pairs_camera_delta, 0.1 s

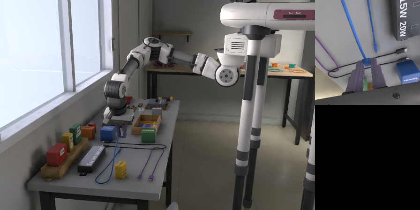R -148 121 1323, 5 81 59, -98 -7 17, 15. Base. Camera 1400, 1 -96 -27

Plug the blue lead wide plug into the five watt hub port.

position x=-17 y=-10 z=-18 rotation rx=-8.8 ry=-1.1 rz=+1.6 grip=-15 | base forward=+0 left=+0 turn_left=+0.0
